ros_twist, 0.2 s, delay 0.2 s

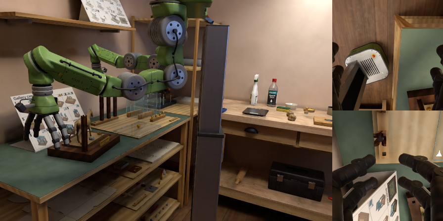R 578 -456 1060, -4 -7 -100, -92 39 1, 30, tips 18 -23 147, 18 23 147, -18 23 146, -18 -23 146. L 440 448 1046, 0 0 -100, 92 -39 0, 126, tips 18 74 147, 18 -74 147, -18 -74 147, -18 74 147. Base. Camera -18 1244 1356, 8 -97 -23, -99 -10 4

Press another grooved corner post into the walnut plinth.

right_twist: {linear: {x: 0.003, y: -0.023, z: -0.008}, angular: {x: 0.00, y: 0.00, z: 0.00}}
right_gripper: {position: 0.030}
right_thumb: {thumb_x: 0.000, thumb_y: 0.000, thumb_z: 0.000}
right_index: {index_x: 0.000, index_y: 0.000, index_z: 0.000}
right_middle: {middle_x: 0.000, middle_y: 0.000, middle_z: 0.000}
right_ring: {ring_x: 0.000, ring_y: 0.000, ring_z: 0.000}
left_twist: {linear: {x: 0.000, y: 0.000, z: 0.000}, angular: {x: 0.00, y: 0.00, z: 0.00}}
left_gripper: {position: 0.126}
left_thumb: {thumb_x: 0.000, thumb_y: 0.000, thumb_z: 0.000}
left_index: {index_x: 0.000, index_y: 0.000, index_z: 0.000}
left_middle: {middle_x: 0.000, middle_y: 0.000, middle_z: 0.000}
left_ring: {ring_x: 0.000, ring_y: 0.000, ring_z: 0.000}
cmd_vel: {linear: {x: 0.000, y: 0.000}, angular: {z: 0.00}}
